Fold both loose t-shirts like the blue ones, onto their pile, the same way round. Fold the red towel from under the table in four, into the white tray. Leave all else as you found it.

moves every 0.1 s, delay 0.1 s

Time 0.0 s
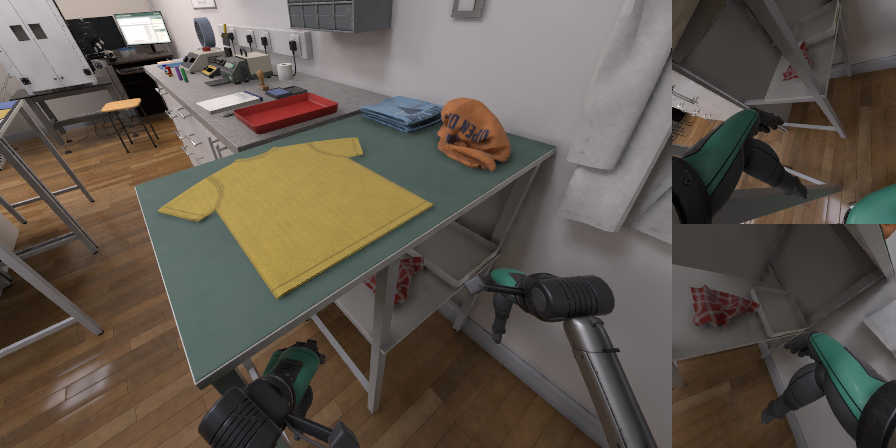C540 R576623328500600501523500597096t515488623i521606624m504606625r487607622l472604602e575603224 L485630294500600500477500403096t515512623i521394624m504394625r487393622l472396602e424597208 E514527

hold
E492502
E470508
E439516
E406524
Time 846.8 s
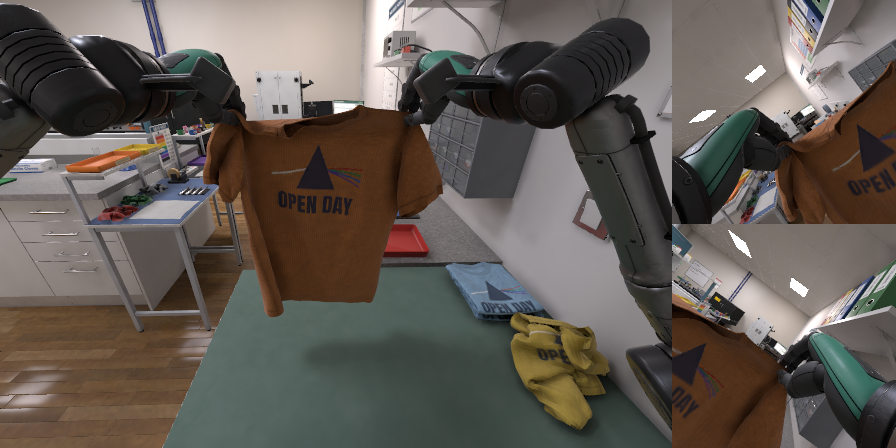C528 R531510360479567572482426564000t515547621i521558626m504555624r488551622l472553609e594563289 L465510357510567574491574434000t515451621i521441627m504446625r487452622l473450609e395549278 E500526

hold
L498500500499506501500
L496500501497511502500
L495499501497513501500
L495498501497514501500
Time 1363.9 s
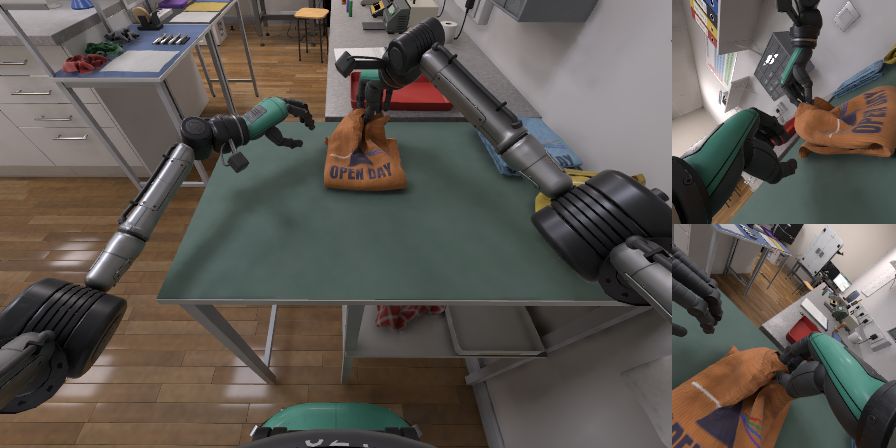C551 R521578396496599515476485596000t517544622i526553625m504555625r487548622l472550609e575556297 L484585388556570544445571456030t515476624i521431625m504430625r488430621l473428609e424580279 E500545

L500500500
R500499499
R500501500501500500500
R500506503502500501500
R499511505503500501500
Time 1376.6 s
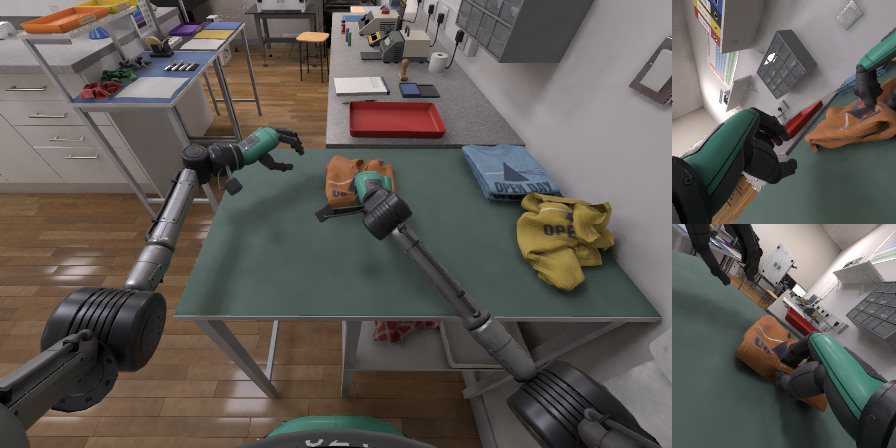C548 R519610370499591542496458591000t517543622i521559625m504557625r487554622l472555609e573597262 L476598395555571544444570456030t515476624i521431625m504430625r488430621l473428609e435582283 E500545

hold
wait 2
Ri501481493
hold
Rr500498500
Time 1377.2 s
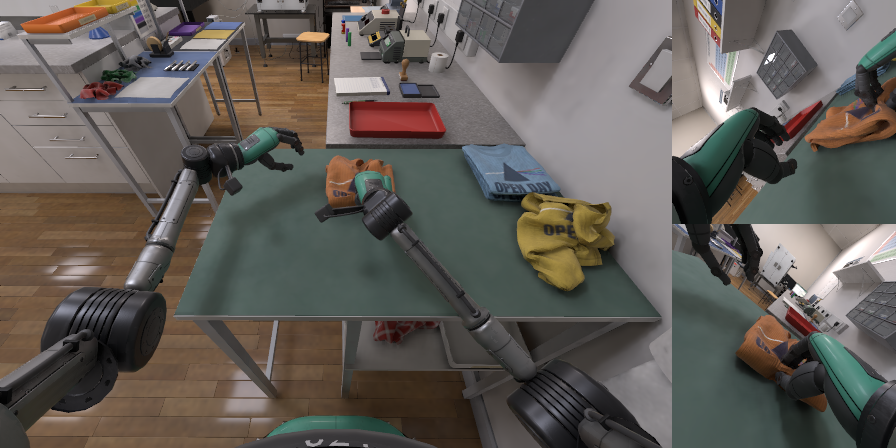C548 R519610370499591542496458591000t517543622i521559626m504557624r488554621l472554609e573597262 L476598395555571544444570456030t515476624i521431625m504430625r488430621l473428609e435582283 E500545

Rt502523489m501492497l500499500
hold
hold
Rt501524488i498481492
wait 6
R500491501501500500500
R500481503502500500500
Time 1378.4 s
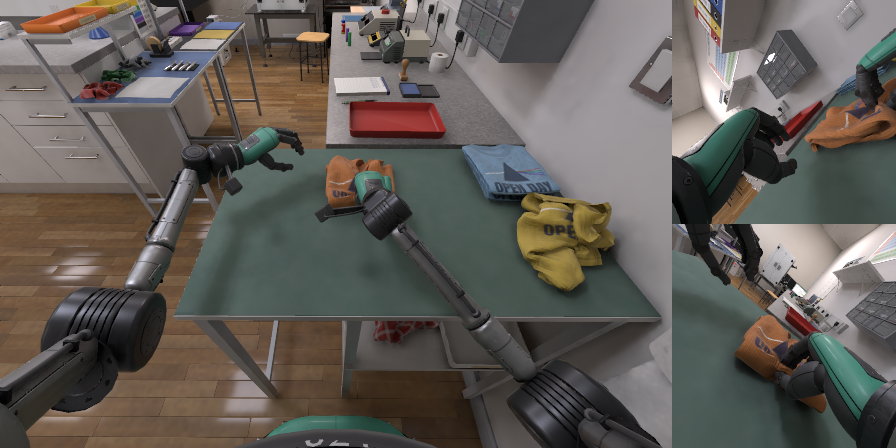C548 R519610370499591542496458591000t517542622i521558626m505557625r488553622l472554609e573597263 L476598395555571544444570456030t515476624i521431625m504430625r488430621l473428609e435582283 E500545

R500476505503500500500
R500476505r500499500
R500479506502500500500
R500481507502500500500
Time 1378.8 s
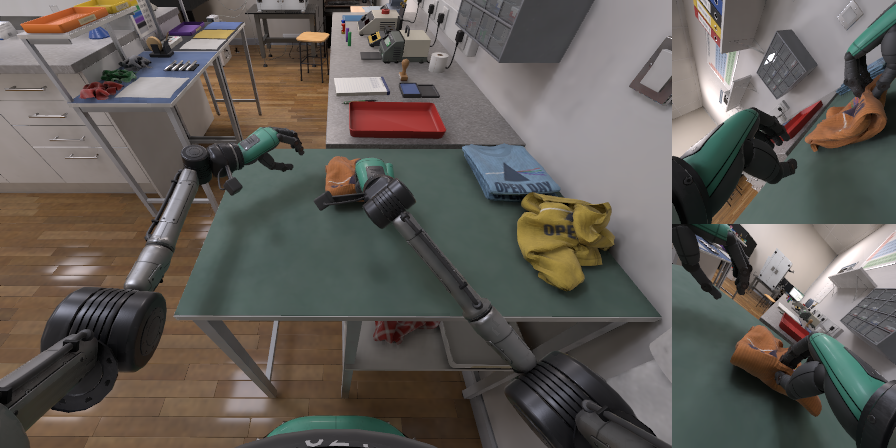C548 R519601372499589545496455589000t517543622i521558626m505557625r488552622l472554609e572596265 L476598395555571544444570456030t515476624i521431625m504430625r488430621l473428609e435582283 E500545

R500482508502501500500
R500483508e500493511
R500482508502500500500
R500482508
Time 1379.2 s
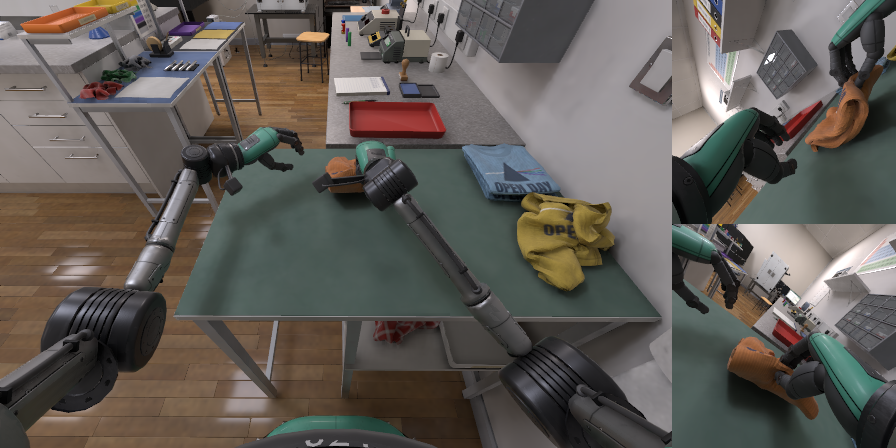C548 R519594375499588547497453588000t517543622i521558626m505557625r488552622l472554609e572593269 L476598395555571544444570456030t515476624i521431625m504430625r488430621l473428609e435582283 E500545

R500482511501500500500
R500481514501500500500
R500481514e502487517
R500481515501500500500e507484519
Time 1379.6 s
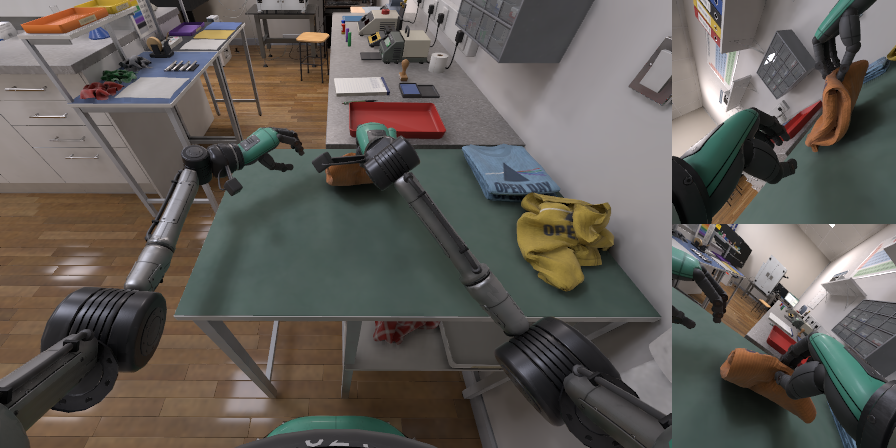C548 R519586380499587549496451587000t517543622i521559626m505557625r488551622l472554609e570590275 L476598395555571544444570456030t515476624i521431625m504430625r488430621l473428609e435582283 E500545

R501481515e503485517
R501481515501500501500e498487514
R500481516e496487514
R500483517e499484516
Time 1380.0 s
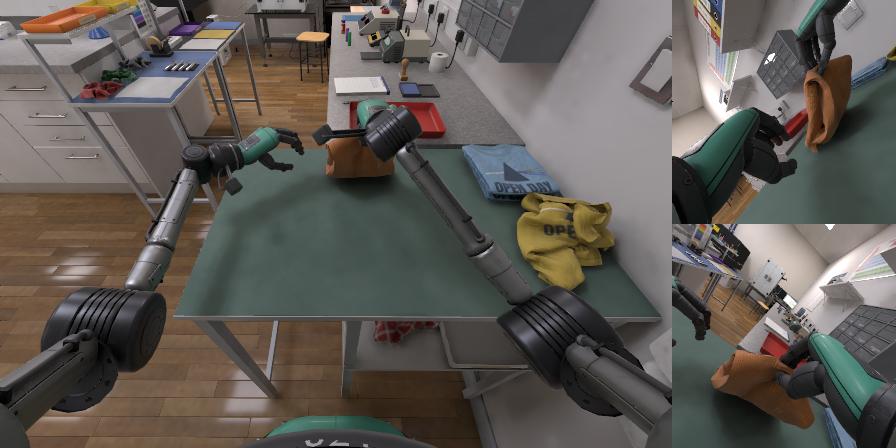C548 R519577388498587550497450587000t517543622i521559626m505557625r488551622l472554609e571582284 L476598395555571544444570456030t515476624i521431625m504430625r488430621l473428609e435582283 E500545

R501484518e503480517
R502484519e500481515
R502484519e496483513
R502485518e499482513
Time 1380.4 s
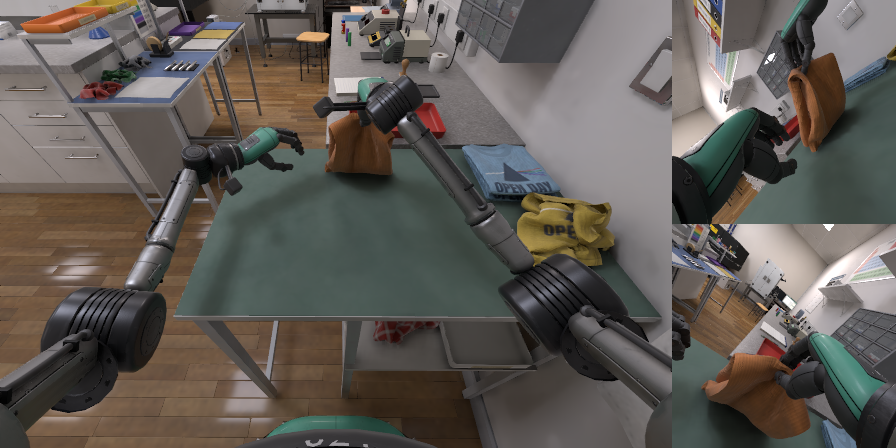C548 R519571395498587550497450587000t517543622i521559626m505557625r488551622l472554609e571576289 L476598395555571544444570456030t515476624i521431625m504430625r488430621l473428609e435582283 E500545

R503484514e504480512
R505484511e504484509
R505484509
R505485508
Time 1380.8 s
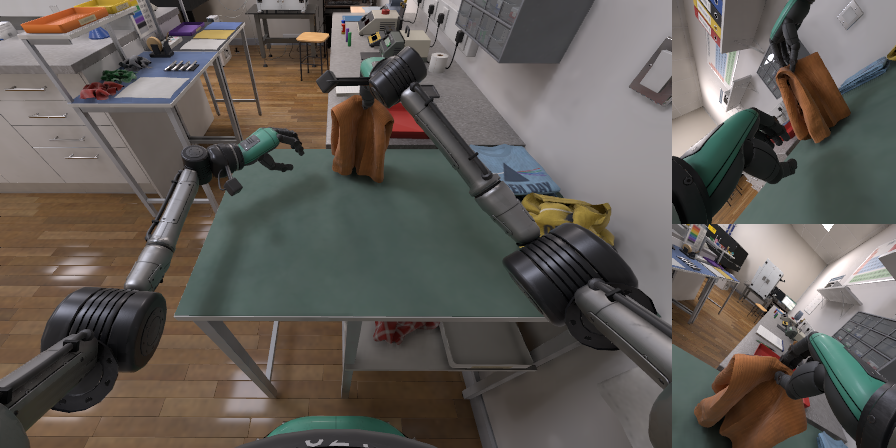C548 R521564402498587550497450587000t517543622i521559626m505557625r488551622l472554609e571568294 L476598395555571544444570456030t515476624i521431625m504430625r488430621l473428609e435582283 E500545

R505484509
R505485509
R503491505
R501496501
